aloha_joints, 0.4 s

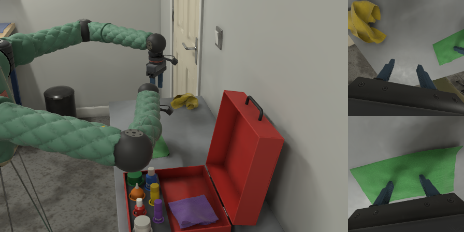R joints 83 27 -94 109 -98 85 -102, 674 36 13, 0 0 -100, 9 -100 0, 69. L joints 89 56 -86 110 90 -93 19, 738 288 142, 0 0 -100, -57 -82 0, 59. Torso joints 603. Base. Camera 532 -1376 831, 15 88 -45, 99 -17 1
[1.547, 0.972, -1.494, 1.918, 1.570, -1.625, 0.335, 0.53, 1.453, 0.470, -1.637, 1.906, -1.717, 1.490, -1.788, 0.63, 0.603, 0.000, 0.000, 0.000]

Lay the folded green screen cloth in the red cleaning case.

[1.548, 0.972, -1.493, 1.917, 1.571, -1.626, 0.335, 0.53, 1.450, 0.470, -1.640, 1.905, -1.721, 1.489, -1.788, 0.56, 0.603, 0.000, 0.000, 0.000]
